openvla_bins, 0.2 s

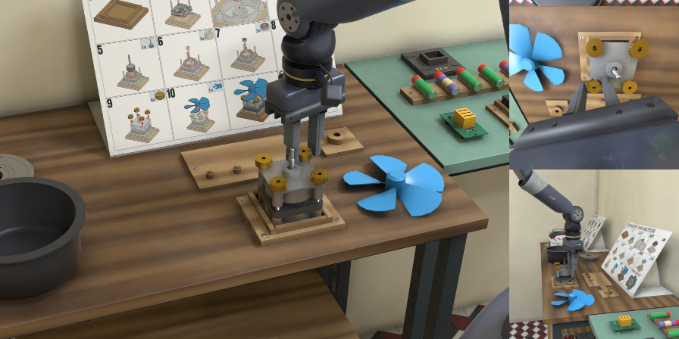R 72 -28 1254, 0 83 56, -80 33 -50, 30. Base. Camera 772, 1 -83 -56

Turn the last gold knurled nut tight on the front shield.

128 128 128 129 53 77 70 128 128 128
